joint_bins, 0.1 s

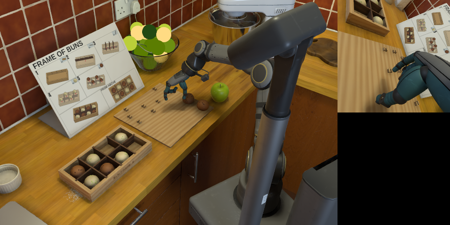R joints 43 31 44 87 17 58 -79, 525 25 88, 0 1 -100, 40 92 1, 38, tips 13 5 105, 13 73 105, 5 36 62. Torso joints 523. Base. Camera -422 614 927, 67 -39 -63, -51 -86 0

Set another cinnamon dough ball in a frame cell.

127 139 124 110 124 138 125 119 128 128 128 128 128 128 128 128 128 128 128 128 128
